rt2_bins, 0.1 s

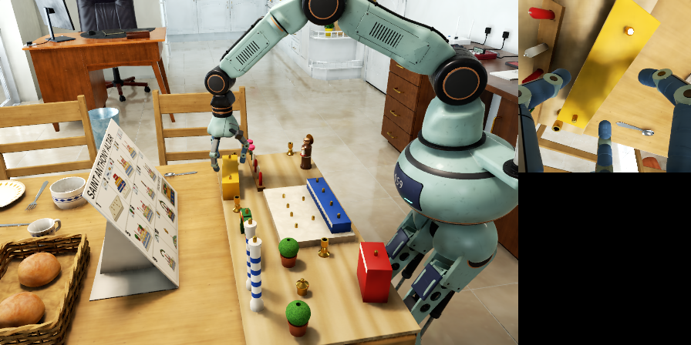R 546 -229 98, 0 0 -100, 99 -10 0, 86, tips 0 -51 146, 44 26 147, -44 26 146. Base. Camera 636 922 663, -15 -87 -47, -98 18 -2

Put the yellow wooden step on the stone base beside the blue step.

0 128 128 119 128 128 128 101 128 128 128 128 128 128 128 128 128 128 128 128
